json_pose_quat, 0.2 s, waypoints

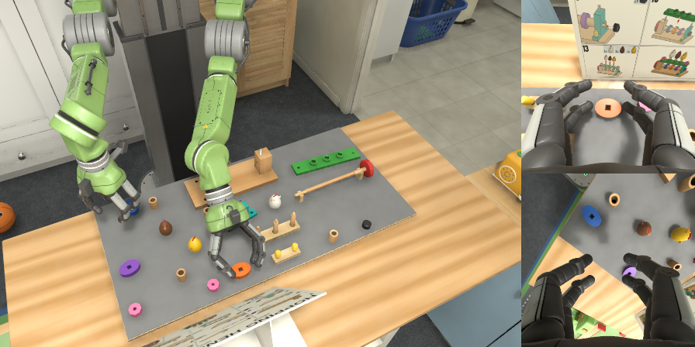R 503 -297 129, 0 0 -100, 73 68 0, 44, tips 18 -30 146, 18 30 146, -18 29 147, -18 -29 147. L 718 -81 56, 72 0 -70, 0 -100 0, 45, tips 18 30 147, 18 -31 147, -18 -31 147, -18 31 147. Base. Camera 1131 -249 869, -59 30 -75, 43 90 2
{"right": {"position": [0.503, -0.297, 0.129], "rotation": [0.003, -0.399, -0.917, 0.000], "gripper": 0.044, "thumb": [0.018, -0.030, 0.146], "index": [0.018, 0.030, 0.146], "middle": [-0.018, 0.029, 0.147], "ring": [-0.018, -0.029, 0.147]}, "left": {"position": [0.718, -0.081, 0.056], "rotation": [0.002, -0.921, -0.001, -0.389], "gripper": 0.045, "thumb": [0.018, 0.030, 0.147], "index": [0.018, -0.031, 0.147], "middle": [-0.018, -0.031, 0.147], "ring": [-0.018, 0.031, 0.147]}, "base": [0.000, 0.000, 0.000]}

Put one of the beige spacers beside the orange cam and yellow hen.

{"right": {"position": [0.504, -0.297, 0.129], "rotation": [0.002, -0.399, -0.917, 0.000], "gripper": 0.043, "middle": [-0.018, 0.030, 0.147], "ring": [-0.018, -0.030, 0.147]}, "left": {"position": [0.722, -0.012, 0.090], "rotation": [-0.030, -0.932, 0.084, -0.351], "gripper": 0.026, "thumb": [0.018, 0.019, 0.144], "index": [0.018, -0.018, 0.144], "middle": [-0.018, -0.018, 0.144], "ring": [-0.018, 0.017, 0.144]}}
